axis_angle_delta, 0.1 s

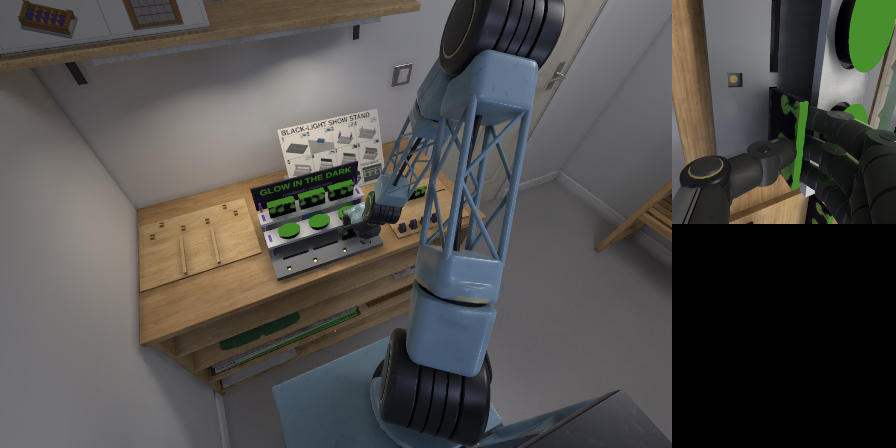R 609 -155 944, 48 -1 -88, 88 0 48, 1, tips 0 -1 167, 30 24 178, 0 24 178, -30 24 178. Base. Camera 11 174 1781, 59 -25 -77, -38 -92 0

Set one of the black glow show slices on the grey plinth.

position: 0.0 0.0 -0.2; gripper: 0.0; thumb: 0.0 0.9 -0.5; index: 0.0 -0.9 -0.3; middle: 0.0 -0.9 -0.3; ring: 0.0 -0.8 -0.3
base: 0.0 0.0 0.0
